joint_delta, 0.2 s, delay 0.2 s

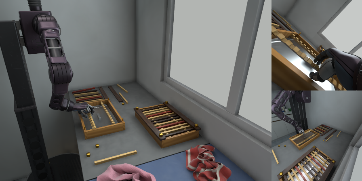R joints -2 59 -93 104 -68 -81 136, 205 -258 53, 43 -6 -90, 89 -12 44, 30, tips 12 18 104, 20 61 105, 5 61 105, -9 34 55, -18 33 50. Torso joints 849. Base. Camera -58 -1254 614, 47 79 -38, 86 -51 -1

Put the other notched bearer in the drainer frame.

R411474602458413494510499t500499500i500500500m500500500r500500500l500500500 B500500500
